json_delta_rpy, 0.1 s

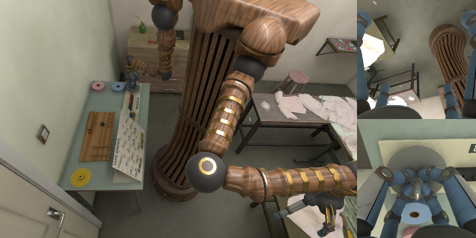R 11 -706 57, 0 1 -100, 100 3 0, 17, tips 0 -18 179, 19 0 179, 0 19 179, -18 0 178. L 218 690 601, 0 0 -100, 94 -34 0, 195, tips 0 110 179, 110 0 179, 0 -110 179, -110 0 179. Base. Camera 734 451 1339, -48 -38 -79, -71 70 10

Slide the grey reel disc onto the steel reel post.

{"right": {"position": {"x": -0.3, "y": -0.2, "z": -1.3}, "grip": 0.01}}
